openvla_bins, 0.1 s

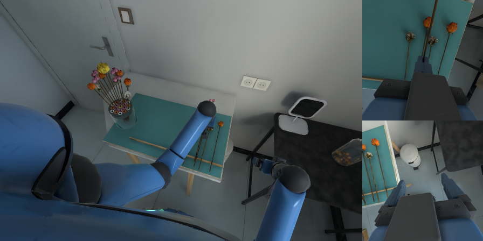R 364 188 672, 20 10 97, 93 30 -22, 94. L 125 33 861, 9 35 93, 95 26 -18, 4. Base. Head 22 54. Camera 834, 0 -59 -81

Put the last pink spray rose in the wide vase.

128 128 128 128 128 128 255 112 120 119 140 130 126 0 128 128 128 128 128
